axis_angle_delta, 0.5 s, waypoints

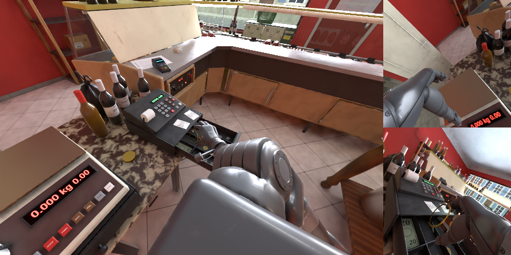R 245 -492 153, 51 -30 -80, 59 -55 59, 74, tips 14 3 126, 21 93 127, 4 89 125, -12 90 121, -28 92 108. L 551 -21 510, 0 0 -100, -100 0 0, 96, tips 15 12 123, 21 -106 124, 4 -106 125, -13 -107 122, -28 -104 102. Camera 57 -72 673, 34 -62 -71, -86 -52 4

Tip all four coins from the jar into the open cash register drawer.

right position: -6.3 -9.7 -1.0; rotation: -0.65 0.62 -0.43 13.1; gripper: 5.9; thumb: 0.0 2.4 0.0; index: 0.0 -0.7 0.1; middle: 0.1 -1.4 -0.2; ring: 0.0 -0.5 0.0
